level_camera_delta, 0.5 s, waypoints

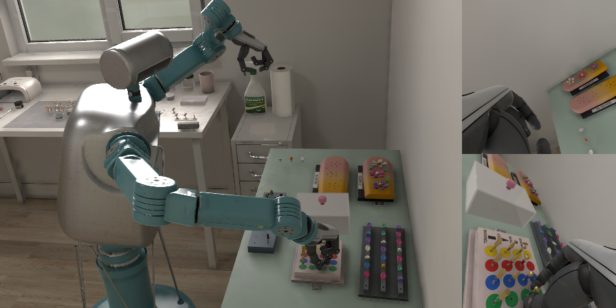R 145 834 1037, 5 100 3, 84 -6 55, 2, tips 15 34 125, 16 58 126, 7 43 70. L 29 543 1617, 0 100 0, -100 0 -9, 7, tips 18 -31 106, 18 -63 108, 7 -43 74. Base. Camera 879, -4 45 89, 100 9 0

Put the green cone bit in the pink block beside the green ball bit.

R494459515500500500504t500498499i499503500m499500504 Lt500500500i501500500m500500500 B500500500
